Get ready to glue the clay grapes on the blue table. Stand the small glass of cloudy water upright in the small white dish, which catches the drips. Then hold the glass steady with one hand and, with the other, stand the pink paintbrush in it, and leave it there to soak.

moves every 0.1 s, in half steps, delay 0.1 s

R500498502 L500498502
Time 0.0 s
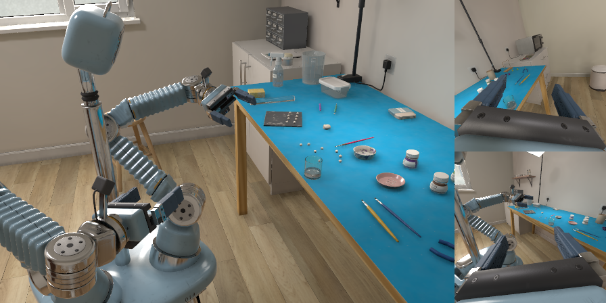C527 R461609415540507591590478462094e374603410 L507608519565507424429541443094e398626534

L504500501502500502500
L512504502503498509500
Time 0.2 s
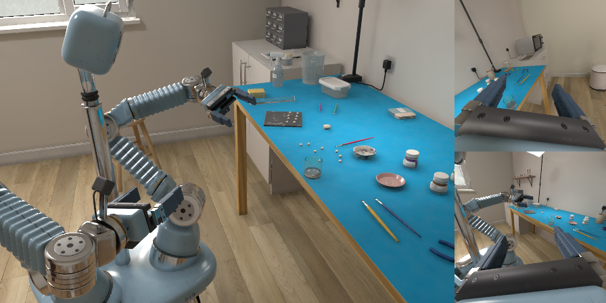C527 R461609415540507591590478462094e374603410 L507608519565507424429541443094e398626534

L528512502505498517500
L542520503508496526500
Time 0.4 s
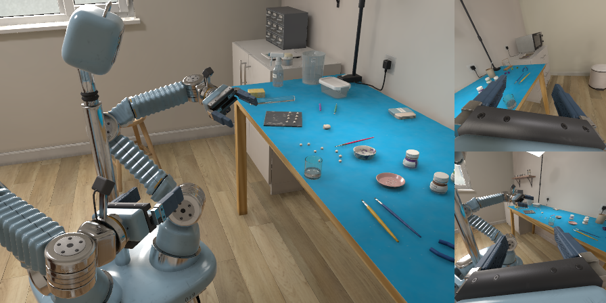C527 R461609415540507591590478462094e374603410 L508609519565510425428539443094e399625534

L554528503509494532500
L556528503511490534500
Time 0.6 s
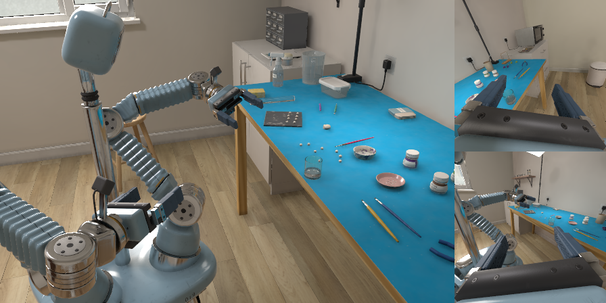C527 R461609415540507591590478462094e374603410 L513612520564519426425534443094e403621533

L558530503513490534500
L558530505513488534500
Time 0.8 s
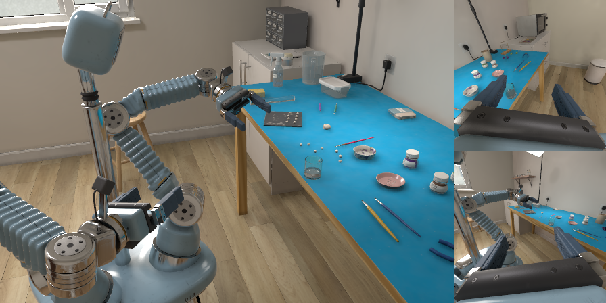C527 R461609415540507591590478462094e374603410 L519615520564529429423527442094e409615531

L558530505513488534500
L556528505511486532500
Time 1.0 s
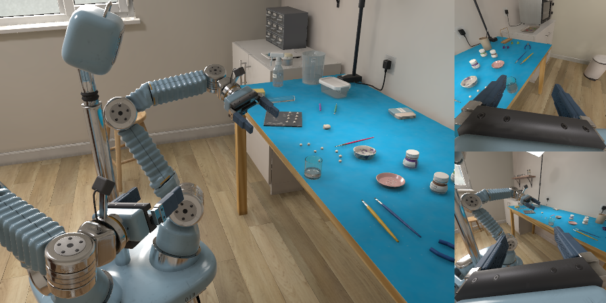C527 R461609415540507591590478462094e374603410 L525618520562540433423520440094e415610528

L556530505513484532500
L554530505513484532500
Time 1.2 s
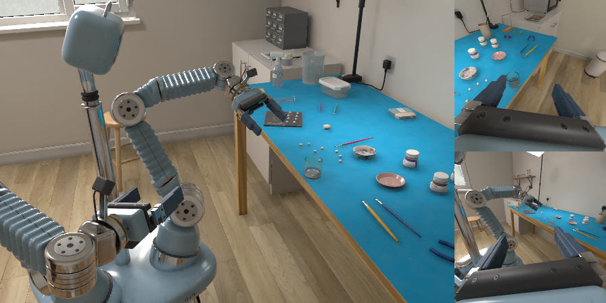C527 R461609415540507591590478462094e374603410 L530621521560550437423514437094e422606526

L554530505513482530500
L554530505514482529500
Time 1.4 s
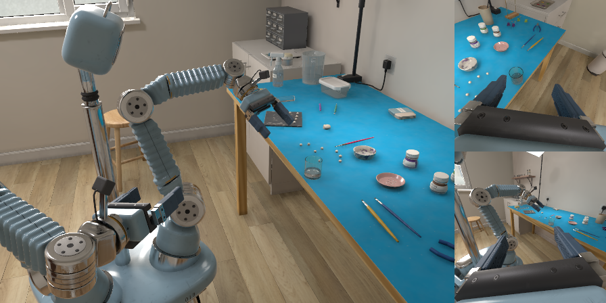C527 R461609415540507591590478462094e374603410 L536624521557560443426508433094e428602523

L552528506514480529500
L550526506514480527500
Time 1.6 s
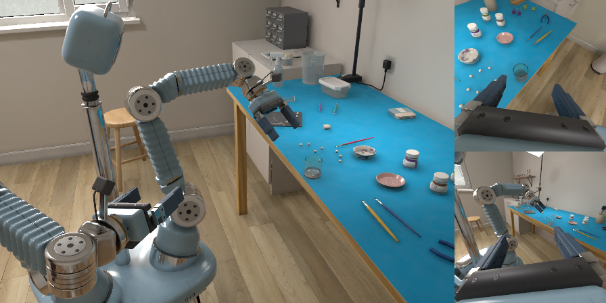C527 R461609415540507591590478462094e374603410 L541628521554568450429504429094e435599521

L540520504513484522500
L528514502508488513500
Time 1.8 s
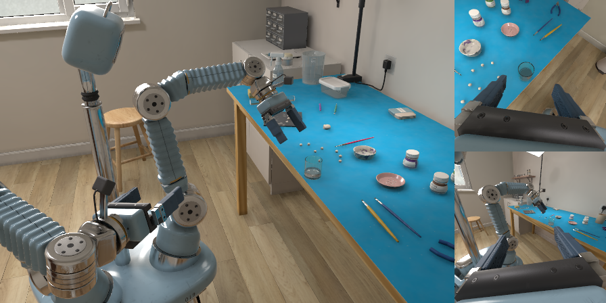C527 R461609415540507591590478462094e374603410 L546630522551575457434501425094e442597519

L514506502505494507500
hold
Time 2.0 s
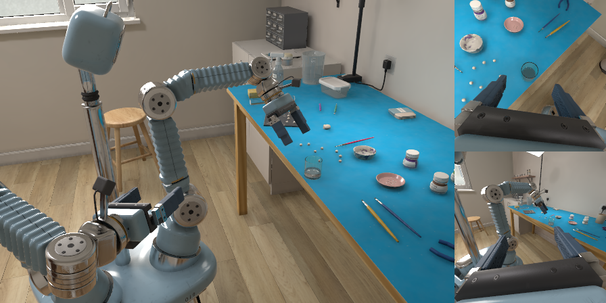C527 R461609415540507591590478462094e374603410 L549632522549578461437500422094e446597518

hold
L498498502500500500500
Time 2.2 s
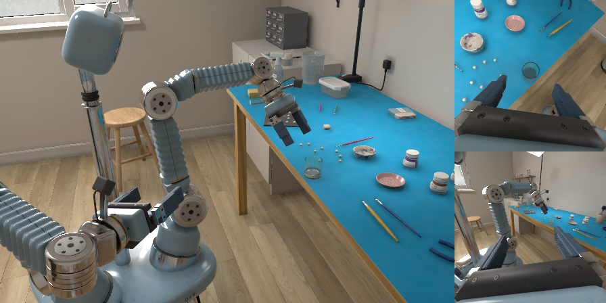C527 R461609415540507591590478462094e374603410 L549632522548579461437500422094e447596517

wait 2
L500496500
L502500498500500500491
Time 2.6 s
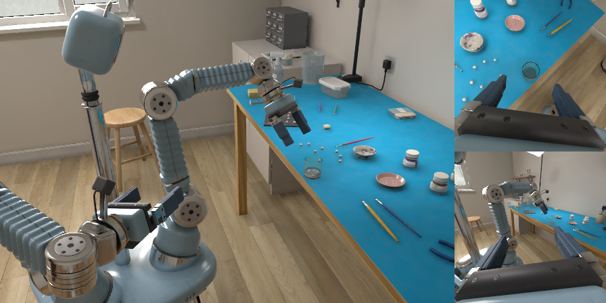C527 R461609415540507591590478462094e374603410 L549632522548579462437500422094e447596517

L507512493
L516530486500500500480
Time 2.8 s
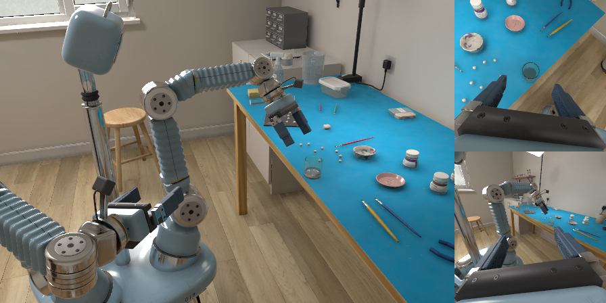C527 R461609415540507591590478462094e374603410 L550633522548579462437500422086e447596517

L530550474
L540564466
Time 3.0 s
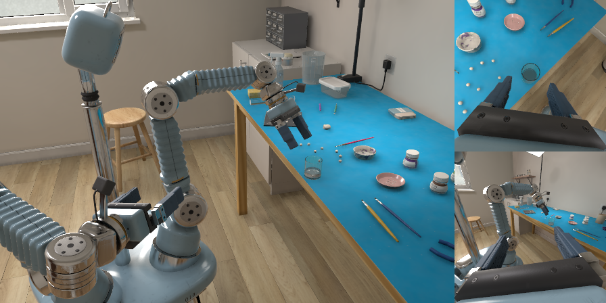C527 R461609415540507591590478462094e374603410 L552637520548579462437500422073e448596518

L540566466498498500500
L535558471
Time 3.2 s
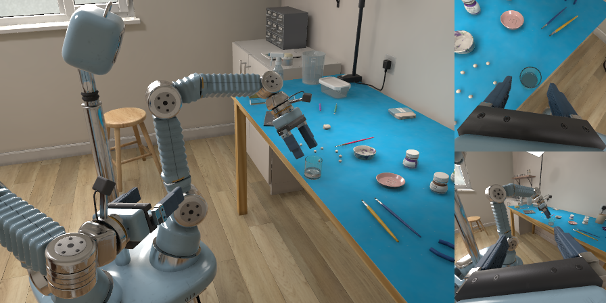C527 R461609415540507591590478462094e374603410 L556644516548579462437500422073e450596518

L525542480
L516526486
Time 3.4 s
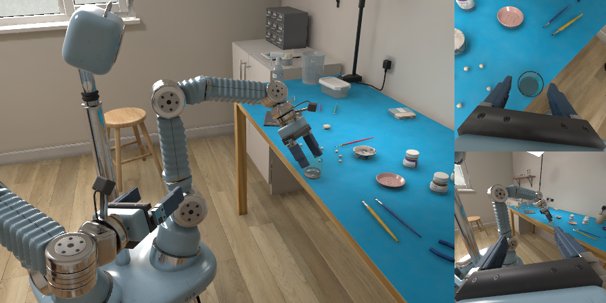C527 R461609415540507591590478462094e374603410 L560649513548579461438499422073e453596519

L507510495
hold
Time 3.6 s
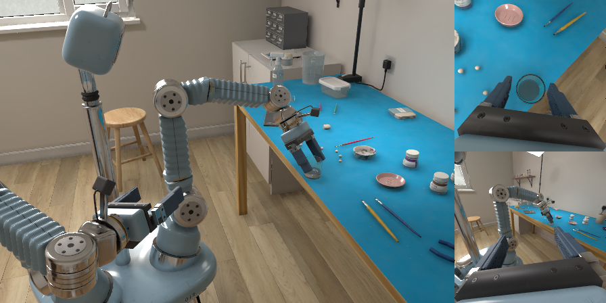C527 R461609415540507591590478462094e374603410 L561652512548579461438500422073e455596520

hold
L498496500500500500469
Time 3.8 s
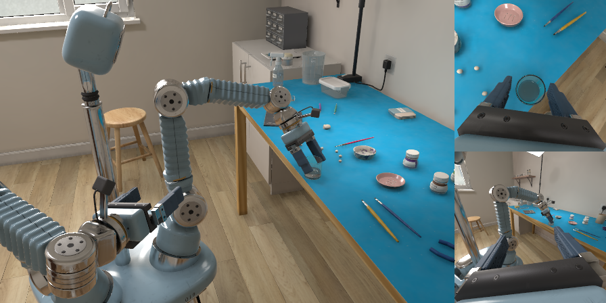C527 R461609415540507591590478462094e374603410 L561652512548579461438500422073e455596520

hold
hold
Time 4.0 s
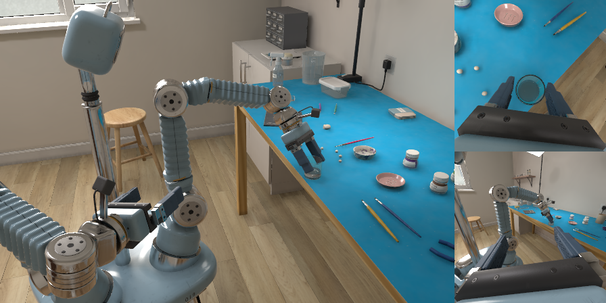C527 R461609415540507591590478462094e374603410 L561652512548579461438500422057e455596520

L500498502
hold
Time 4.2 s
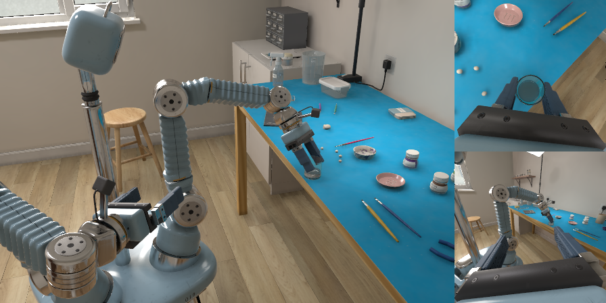C527 R461609415540507591590478462094e374603410 L561652512548579461438500422050e455596520

hold
L498498502500500500490
